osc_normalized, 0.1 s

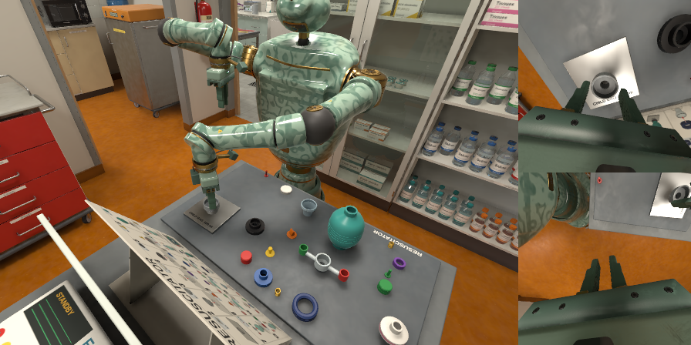R 333 -149 271, 0 0 -100, 94 34 0, 18. L 559 9 73, 0 0 -100, 53 85 0, 53. Base. Camera 925 489 625, -62 -49 -61, -63 77 2

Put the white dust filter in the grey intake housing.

[0.000, 0.000, 0.000, 0.000, 0.000, 0.000, 0.67, -0.069, 0.034, 0.027, 0.000, 0.000, 0.000, 0.04, 0.000, 0.000, 0.000]
